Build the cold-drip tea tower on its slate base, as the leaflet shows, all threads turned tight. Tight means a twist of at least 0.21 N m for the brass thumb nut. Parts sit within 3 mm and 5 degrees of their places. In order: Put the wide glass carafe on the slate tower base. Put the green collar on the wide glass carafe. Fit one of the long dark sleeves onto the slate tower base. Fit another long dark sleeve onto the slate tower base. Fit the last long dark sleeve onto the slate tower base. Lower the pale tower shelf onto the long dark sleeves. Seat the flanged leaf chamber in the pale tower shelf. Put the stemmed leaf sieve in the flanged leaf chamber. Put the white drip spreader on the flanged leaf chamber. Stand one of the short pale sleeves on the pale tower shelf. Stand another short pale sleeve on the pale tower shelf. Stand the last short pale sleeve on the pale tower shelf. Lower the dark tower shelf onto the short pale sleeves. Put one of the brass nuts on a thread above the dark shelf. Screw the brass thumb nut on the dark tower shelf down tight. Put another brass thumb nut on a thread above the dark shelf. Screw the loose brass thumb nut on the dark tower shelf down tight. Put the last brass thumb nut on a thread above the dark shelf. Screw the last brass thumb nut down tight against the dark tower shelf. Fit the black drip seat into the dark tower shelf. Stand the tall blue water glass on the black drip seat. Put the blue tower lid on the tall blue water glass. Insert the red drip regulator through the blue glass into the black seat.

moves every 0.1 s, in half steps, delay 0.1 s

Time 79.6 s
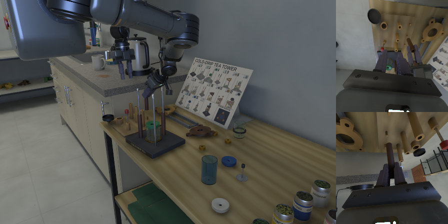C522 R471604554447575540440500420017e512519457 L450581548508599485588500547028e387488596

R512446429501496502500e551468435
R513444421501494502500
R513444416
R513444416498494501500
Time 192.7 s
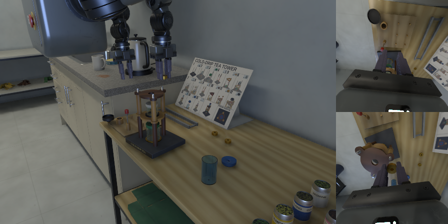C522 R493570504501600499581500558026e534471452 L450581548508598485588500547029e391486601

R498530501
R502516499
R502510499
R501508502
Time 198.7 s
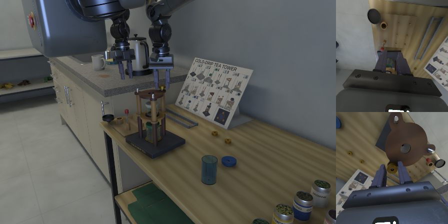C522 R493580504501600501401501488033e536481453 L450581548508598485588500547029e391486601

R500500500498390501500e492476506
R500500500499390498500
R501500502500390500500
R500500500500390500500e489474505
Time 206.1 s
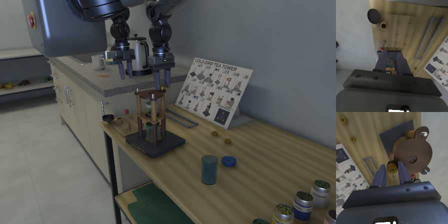C522 R493580504501600500427501432034e534476454 L450581548508598485588500547029e391486601

R500500500500390500500e489474505
R500500500500390500500
R500500500500390500500
R500500500500390500500e486472507
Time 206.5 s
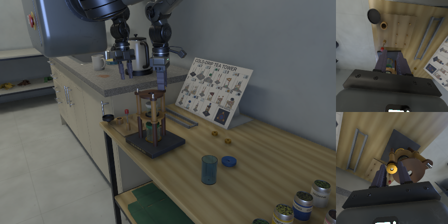C522 R493580504500600501491501400034e532472455 L450581548508598485588500547029e391486601

R500500500499390498500
R500498500499390498500
R500500500500392500500e484474508
R502500499500392500500
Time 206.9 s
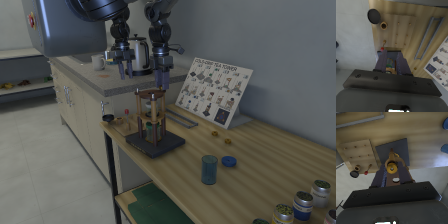C522 R493580504501600500575500434034e528464458 L450581548508598485588500547029e391486601

R500498500500390500500
R500500500500390500500e479472508
R500500500500390500500
R500500500500390500500
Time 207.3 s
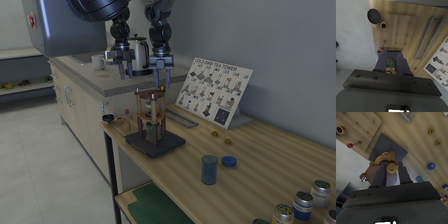C522 R493580504500600501599500512034e523459459 L450581548508598485588500547029e391486601

R500500500499390498500
R500500500499390498500e473474513
R500500500500390500500
R500500500498392501500
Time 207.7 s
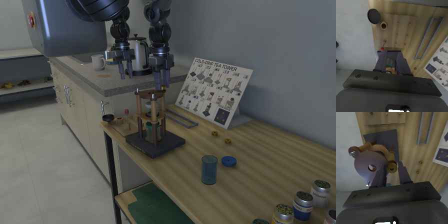C522 R493580504501600501558499582034e518453462 L450581548508598485588500547029e391486601

R500498500498392501500e488490503
R500500500500390500500
R500500500500392500500e504502498
R500500500500406500500
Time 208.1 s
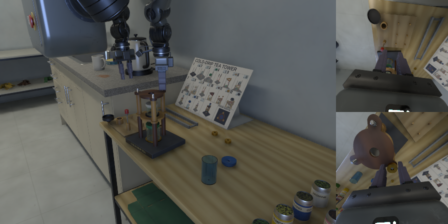C522 R493580504501600500479500598034e516452463 L450581548508598485588500547029e391486601

R500500500500424500489
R500500500500456500500
R500500500500484500500
R500500500
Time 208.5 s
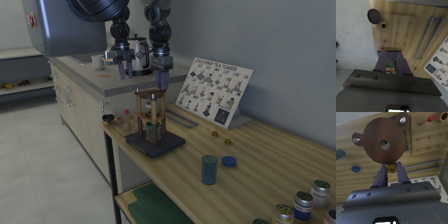C522 R493580504500600500445500583027e515451463 L450581548508598485588500547029e391486601

hold
hold
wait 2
R502500499500548500500
R502500499500594500500
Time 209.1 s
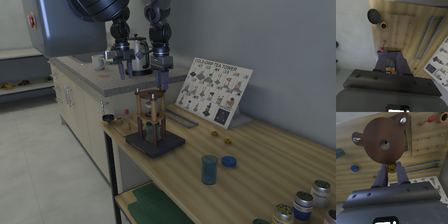C522 R493580504500600500449500586027e515451463 L450581548508598485588500547029e391486601

R502500499500608500500
R502500499500608500500
R500500500500610500500
R500500500500610500500e523522489
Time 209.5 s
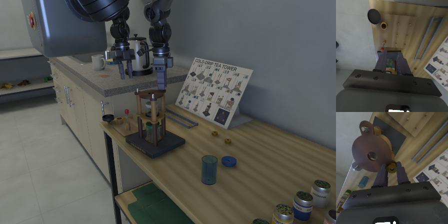C522 R493580504501600500538500593027e522458460 L450581548508598485588500547029e391486601

R500500500501610502500
R502500499502610499500
R502500499500610500500e520522490
R502500499500610500500
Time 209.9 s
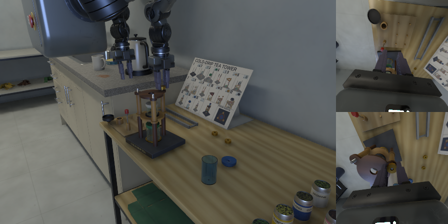C522 R493580504500600500590499543027e526462458 L450581548508598485588500547029e391486601

R500500500500610500500
R502500499500610500500
R502500499500610500500e514522491
R502500499500610500500
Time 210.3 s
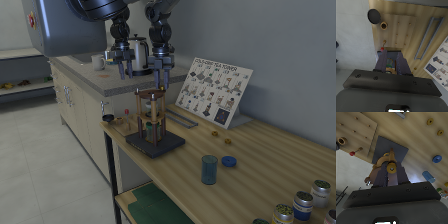C522 R493580504500600500593500462027e530468457 L450581548508598485588500547029e391486601

R502498499500610500500
R502498499502608499500e514524491
R502498499502610499500
R502498499500610500500e512522492
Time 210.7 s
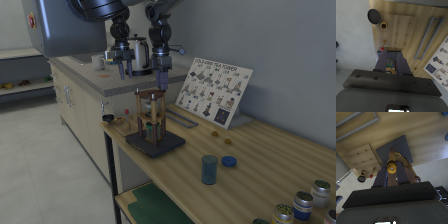C522 R493580504501600500534500406027e533473455 L450581548508598485588500547029e391486601

R502498499501610502500
R502498499500610500500e510522493
R502498499500610500500
R502498499500608500500e508520494
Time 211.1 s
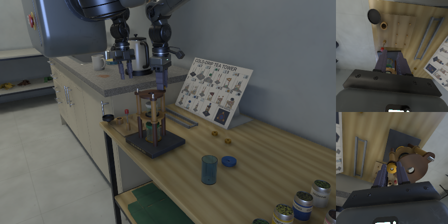C522 R493581504501600500444501417027e536481453 L450581548508598485588500547029e391486601

R502498499500608500500e500500500
R502498499500610500500e498490501
R502498499500610500500
R502498499500608500500e506514495
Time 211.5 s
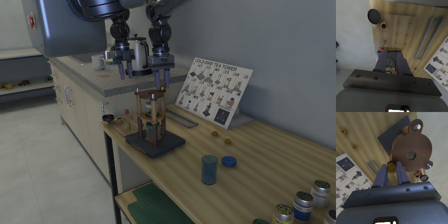C522 R493581504501600500403501476027e536481453 L450581548508598485588500547029e391486601

R502498499501594502500
R502498499501576502510e501502497
R502498499500544500507
R502498499500516500500
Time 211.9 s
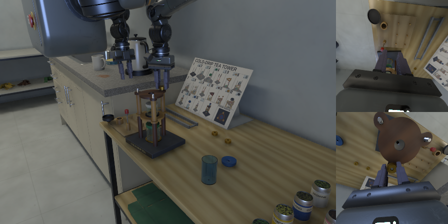C522 R493581504500600500409500540027e536483453 L450581548508598485588500547029e391486601

hold
hold
hold
hold
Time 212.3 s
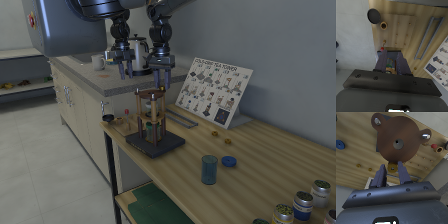C522 R493580504500600500409500542034e537483452 L450581548508598485588500547029e391486601

hold
hold
R498500501500454500500e495486504
R498500501500406500500
R500500500500392500500
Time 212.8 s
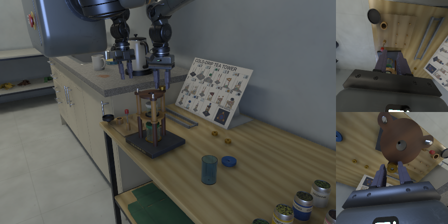C522 R493580504500600500400500508034e536481453 L450581548508598485588500547029e391485601

R499500498499392498500e492476506
R499500498499390498500
R501500502500390500500e491470504
R501500502500390500500
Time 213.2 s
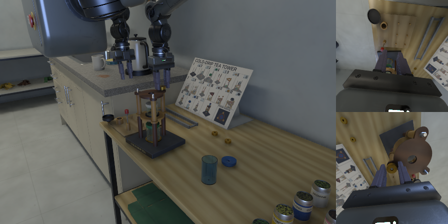C522 R493580504500600500427501432034e534475454 L450581548508598485588500547029e391486601

R500498500500390500500
R500498500500390500500e487472506
R500500500499390498500
R500500500500390500500
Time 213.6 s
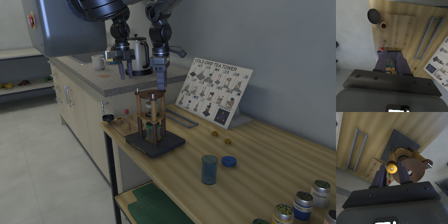C522 R493580504501600500502500400034e531470456 L450581548508598485588500547029e391486601

R500500500500392500500e486474507
R502500499500392500500
R500500500500390500500
R497500499500390500500e480472510
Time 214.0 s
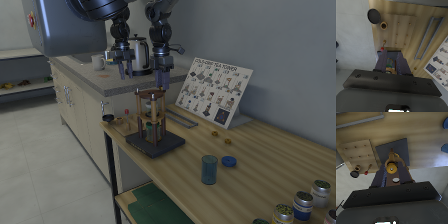C522 R493580504500600500568500427034e529465457 L450581548508598485588500547029e391485601

R500500500500390500500
R500500500500390500500
R500500500500392500500e478472509
R500498500500392500500
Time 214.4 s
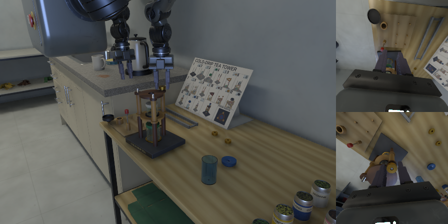C522 R493580504500600500599500512034e523458460 L450581548508598485588500547029e391486601

R500500500500390500500
R500500500500390500500
R500500500500390500500e470474512
R502500499500390500500
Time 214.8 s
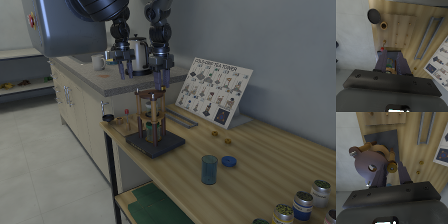C522 R493580504500600500558500582034e518453462 L450581548508598485588500547029e391486601

R500500500500390500500e493494503
R500498500500392500500e502502499
R500500500500394500500e505504497
R500500500500406500500
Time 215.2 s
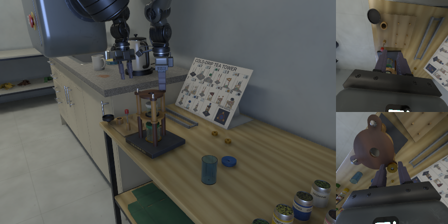C522 R493580504500600500479500598034e517452462 L450581548508598485588500547029e391486601

R500500500500424500489
R500500500500456500500
R500500500500484500500
hold
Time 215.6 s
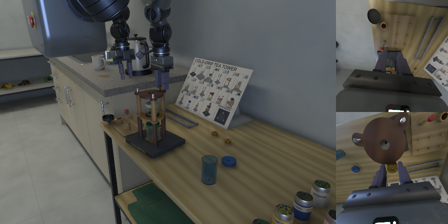C522 R493580504500600500445500584034e515451463 L450581548508598485588500547029e391486601

hold
hold
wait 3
R502500499500546500500
R502500499500592500500
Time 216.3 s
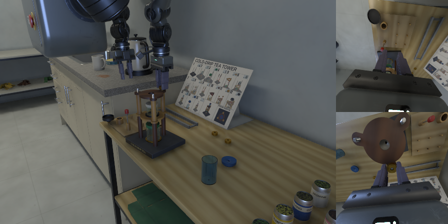C522 R493580504500600500449500586027e516451463 L450581548508598485588500547029e391486601

R502500499500608500500
R502500499500610500500
R500500500500610500500e522522491
R500500500500610500500
